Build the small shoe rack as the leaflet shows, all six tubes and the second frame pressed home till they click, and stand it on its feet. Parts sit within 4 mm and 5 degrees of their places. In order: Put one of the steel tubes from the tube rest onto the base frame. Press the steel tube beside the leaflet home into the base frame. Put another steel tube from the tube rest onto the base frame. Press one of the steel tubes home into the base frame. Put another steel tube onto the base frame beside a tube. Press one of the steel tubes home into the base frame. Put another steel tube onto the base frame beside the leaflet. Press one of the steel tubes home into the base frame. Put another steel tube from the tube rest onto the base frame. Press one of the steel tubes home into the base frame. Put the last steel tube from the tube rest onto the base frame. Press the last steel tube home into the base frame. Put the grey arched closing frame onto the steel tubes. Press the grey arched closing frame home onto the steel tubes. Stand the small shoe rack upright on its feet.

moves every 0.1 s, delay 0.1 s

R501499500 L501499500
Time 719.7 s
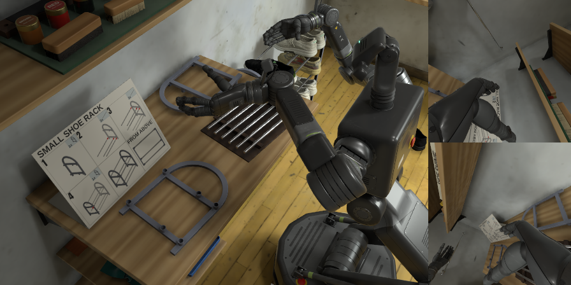C547 R558706573459500409411521540096t515488623i521606624m504606625r487607622l472604602e643767608 L488673466417495555554472580096t515512623i521394624m504394625r487393622l472396602e566675388

R501497499 L501497499
R502492499e505491501 L502492499e502493499
R502486499e508482500 L503486498e503485499
R503479499501500501500e510476498 L504480498500500501500e504477499
R502477499e509473497 L503476498e504473500
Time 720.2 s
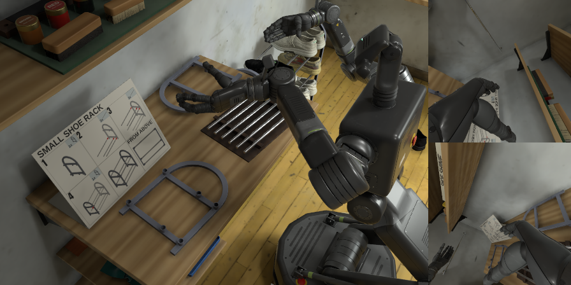C547 R559701573459500409411521540096t515488623i521606624m504606625r487607622l472604602e645763609 L488669465417495555554472580096t515512623i521394624m504394625r487393622l472396602e566672388

R501472499e507469498 L501472499e505470501
R500470500e505468499 L500470500e505470502
R500474500e505471498 L500474501e504472501
R500477501e506474497 L500477501e503473501
R500479500e505476497 L500478500e503474501
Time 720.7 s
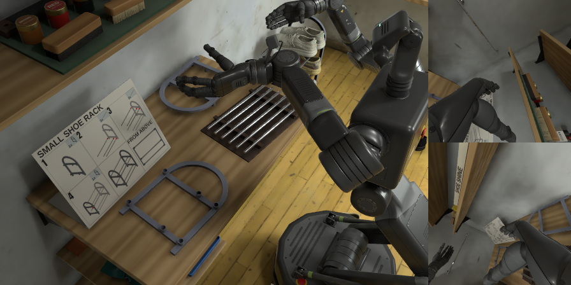C547 R559688572459501409411520540096t515488623i521606624m504606625r487607622l472604602e648748608 L489655465417495555554473580096t515512623i521394624m504394625r487393622l472396602e569657388

R500479500e505476497 L500478500e502475501
R500479500e504477497 L500479500e502476501
R500479500e504477497 L500480500e502476501
R500479500e504477497 L500479500e502476501
R500480501e504477497 L500480501e501476501
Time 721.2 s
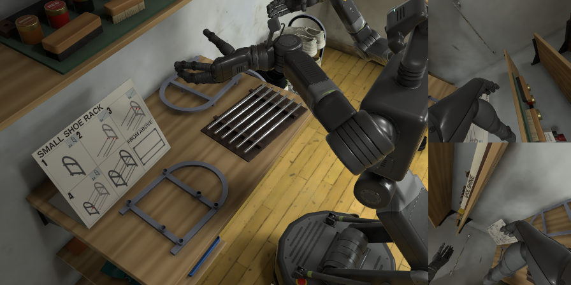C547 R559677572459501409411520540096t515488623i521606624m504606625r487607622l472604602e650736606 L489644465417495555554473580096t515512623i521394624m504394625r487393622l472396602e570645389

R499479501e504476498 L499479501e501476501
R499479501e503477498 L499479501e501476501
R500479500e503477498 L499479500e501476501
R500479500e503477498 L500478500e501476501
R499480500e504476499 L500479500e500477501
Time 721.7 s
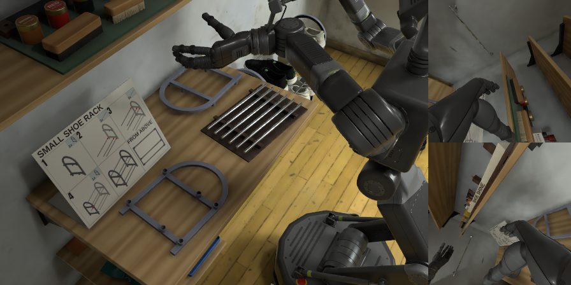C547 R559666572459501409411520540096t515488623i521606624m504606625r487607622l472604602e651724605 L488634465417495555554473580096t515512623i521394624m504394625r487393622l472396602e571632390

R499479501499500500500e503476499 L500479501e500477501
R500479501e503476500 L499479501e500477501
R500480500e503477500 L499481501500500499500e500478501
R500484500e504480499 L500484500e498480500
R500490500e504486499 L500490500e498485500
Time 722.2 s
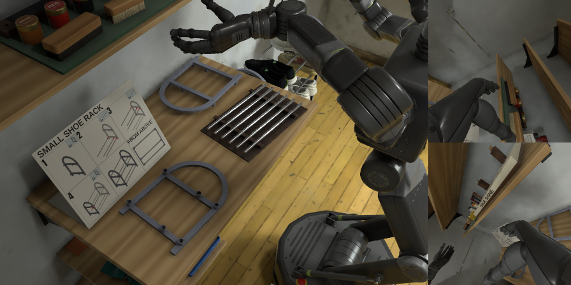C547 R558656573459500409411521540096t515488623i521606624m504606625r487607622l472604602e654710605 L488623466416495555554472580096t515512623i521394624m504394625r487393622l472396602e571618390

hold
hold
hold
hold
hold
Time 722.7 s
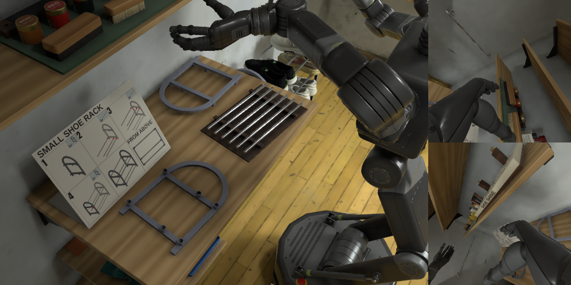C547 R558655573459500409411521540096t515488623i521606624m504606625r487607622l472604602e654708605 L488622466416495555554472580096t515512623i521394624m504394625r487393622l472396602e570617390

B500501501
B500506504
B499516509
B498528515
R497498494501500499500 B496538521
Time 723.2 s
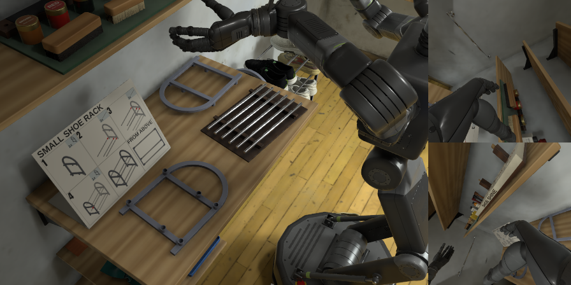C547 R556655570461499408410521538096t515488623i521606624m504606625r487607622l472604602e652708603 L487622462416495553553473581096t515512623i521394624m504394625r487393622l472396602e570616387

B496547526
B495555531
B494560533
B494561535
B494562535
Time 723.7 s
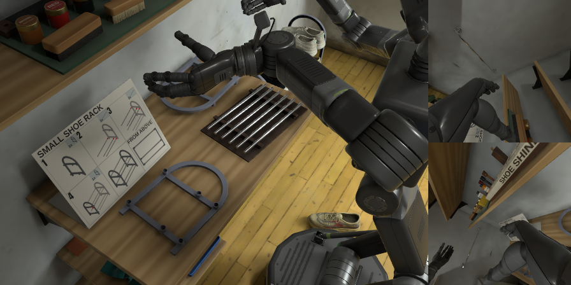C547 R534655535470501404407521529096t515488623i521606624m504606625r487607622l472604602e628708581 L477622420411495544544472585096t515512623i521394624m504394625r487393622l472396602e568617358

B494561535
B494558532
B495552529
B496545525
B497536521
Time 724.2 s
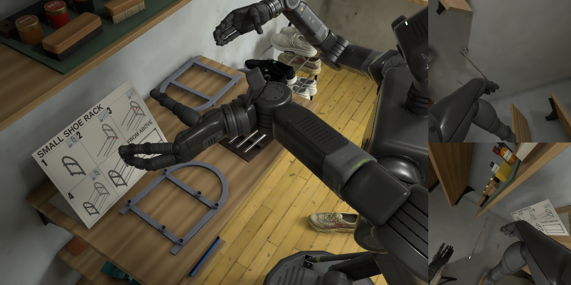C547 R514655492483501402404521517096t515488623i521606624m504606625r487607622l472604602e600708548 L472623371406495533533472590096t515512623i521394624m504394625r487393622l472396602e570616319

B498526515
B499514508
hold
hold
hold
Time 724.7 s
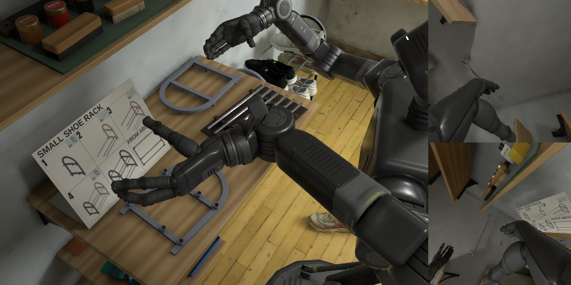C547 R511655484485500401403521514096t515488623i521606624m504606625r487607622l472604602e595708541 L472622361405495530530472591096t515512623i521394624m504394625r487393622l472396602e571616312

hold
hold
hold
hold
hold
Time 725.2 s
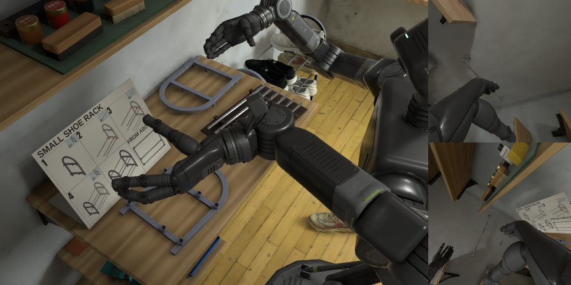C547 R511655484485501401403521515096t515488623i521606624m504606625r487607622l472604602e594708541 L472622361405495530530472591096t515512623i521394624m504394625r487393622l472396602e571617311

hold
hold
Lt514491502i501494498m500497500
Lt545465498i502482491m500486497r499494498l499499499
Lt559435481i504473484m500477494r498484493l497496498
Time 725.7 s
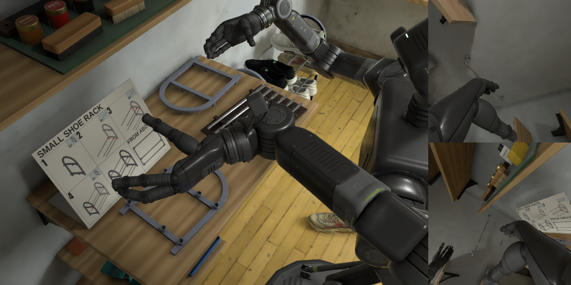C547 R511655484485500401403521514096t515488623i521606624m504606625r487607622l472604602e594708541 L472622362405495530530472591096t524507625i522392623m504392625r487393621l472396602e571617311

Lt541415461i504470477m500466485r496470483l493489492
Lt501419454i503481483m500472484l490481483
Lt479447468i502491491m501479484r497481485l492487488
Lt479475486i501495494m501489490r499491491l495494493
Lt490492496r499494494l498498497
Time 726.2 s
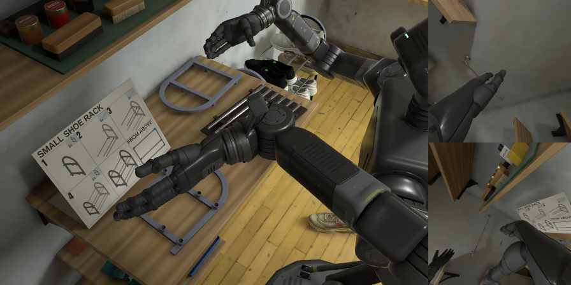C547 R511655484485500401403521515096t515488623i521606624m504606625r487607622l472604602e594708541 L472622362405495530530472591032t563401577i526359600m504350605r483359602l462380590e571616311

Lt495497499l499500499
L500500499501500500500l499497497
L499504496503501498500l499496495
L498509493507501496500e501507493
L496514490512502494500e502510489
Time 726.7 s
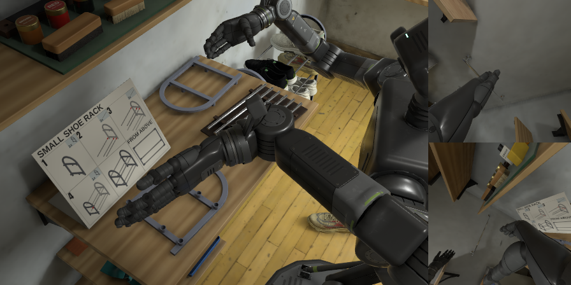C547 R511655484485500401403521515096t515488623i521606624m504606625r487607622l472604602e594708541 L471623361405496531530469590030t555396575i527356596m505346602r482355598l461380588e571617310

L495519488517503491500e503514485
L495524488522505490500e503519481
L495529489526506488500e502524479
L496530493531507488500e501529477
L496530499536509487500e499534476
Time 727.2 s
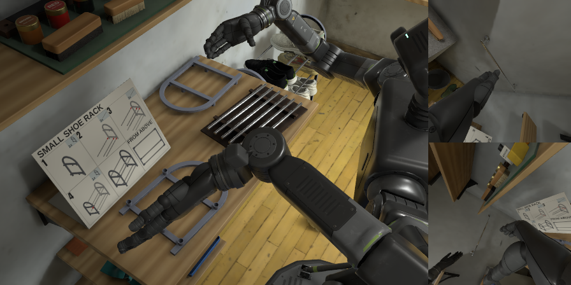C547 R511655484485500401403521514096t515488623i521606624m504606625r487607622l472604602e594708541 L469637355408499538528429565030t555396575i527356596m505346602r482355598l461380589e572629300

L497529505541510487500e498538477
L497525511546511487500e495543478
L498519517550511488500e493547480
L497510521554512488500e488551484
L495502523557512488500e484555488
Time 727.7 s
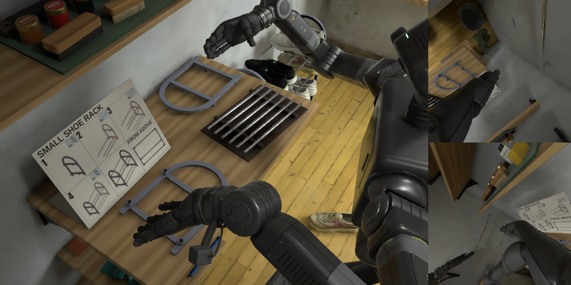C547 R511655484485500401403521515096t515488623i521606624m504606625r487607622l472604602e594708541 L467648361414483547516402493030t555396575i527356596m505346602r482355598l461380589e571646291

L493494523560511487500e480557493
L490489521562510486500
L485486518562509484500
L480487515562508482500e467554513
L475492515559507479500e465548520
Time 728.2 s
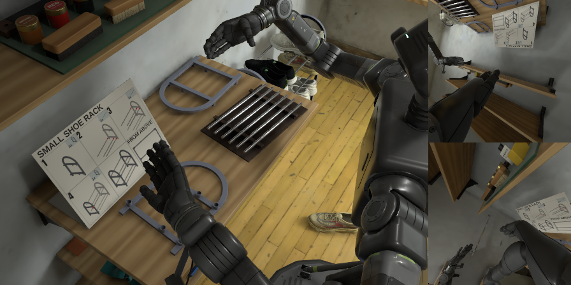C547 R511655484485501401403521515096t515488623i521606624m504606625r487607622l472604602e594708541 L462643370413459528488462408030t555396575i527356596m505346602r482355598l461380589e560674289

L470498518556507475500e463543526
L467507525553507472500e460540533
L468516534547507469500e461534537
L471525544541508466500
L476530556535509464500
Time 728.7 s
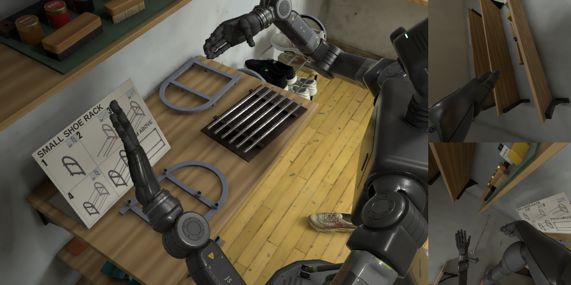C547 R510655484485500401403521515096t515488623i521606624m504606625r487607622l472604602e594708541 L443650384401495512488565425030t555396575i527356596m505346602r482355598l461380589e536698307

L483536567530509463500
L492542575523509462500
L502547578517508462500
L510547575511506464500e475500545
L517546568506504467500e479495541
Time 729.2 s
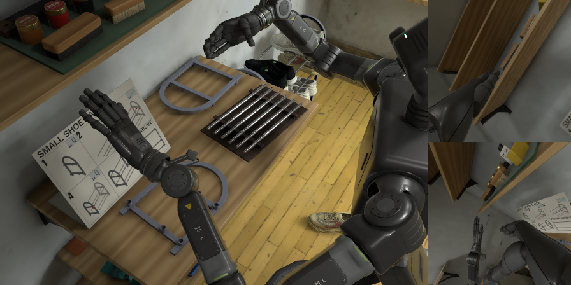C547 R510655484485500401403521515096t515488623i521606624m504606625r487607622l472604602e594708541 L439672418416545531528584454030t555396575i527356596m505346602r482355598l461380589e522702327

L521542558502503472500e483492536
L524538549500502475500e486491533
L523531539498501480500e489492528
L521525530497500484500e492493523
L518520523497500488500e494493519
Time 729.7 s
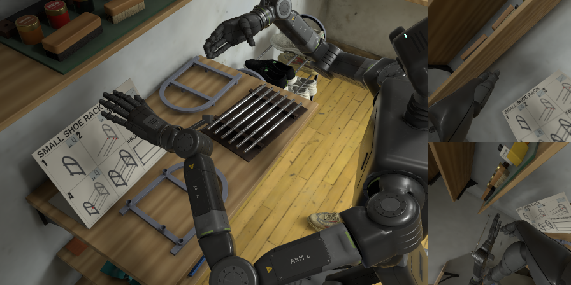C547 R511655484485500401403521514096t515488623i521606624m504606625r487607622l472604602e595708541 L450693446445576534561565455030t555396575i527356596m505346602r482355598l461380589e514699345

L514514515498499491500e496495514
L509508508498499495500e497496509
L505503503499500498500
hold
hold
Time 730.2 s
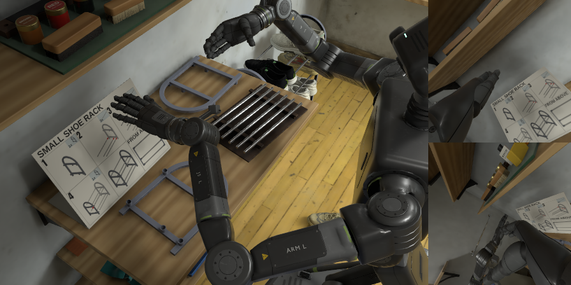C547 R511655484485500401403521514096t515488623i521606624m504606625r487607622l472604602e595708541 L455699452454583531568556453030t555396575i527356596m505346602r482355598l461380589e512697351

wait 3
L501498497
hold
hold
L501498499
hold
hold
R501498498499500500500
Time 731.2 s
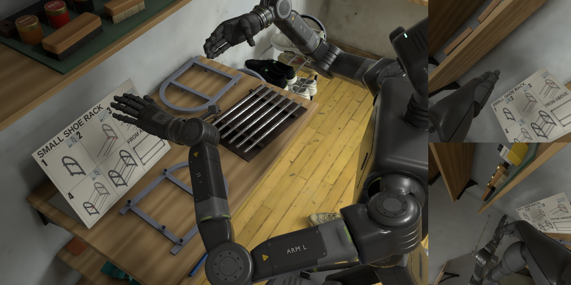C547 R510655484485500401403521514096t515488623i521606624m504606625r487607622l472604602e595708541 L455699452454583532568556453030t555396575i527356596m505346602r482355598l461380589e512697351

R502497496497499499500
R502494493492498498500
R503490490486496496500e498505497
R504486488481495494500e497506496
R505483487476493491500e497508495
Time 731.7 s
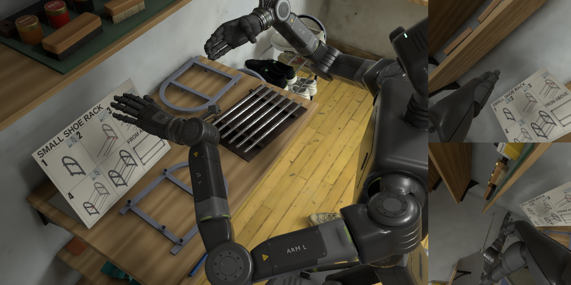C547 R511652482489487402404527507096t515488623i521606624m504606625r487607622l472604602e594709540 L455699452454583532568556453030t555396575i527356596m505346602r482355598l461380589e512697351

R505480487470491488500e496511492
R505478489465489486500e495513490
R505477493461487483500e495515489
R504477497457484479500e495517488
R501478502453481476500e495518486
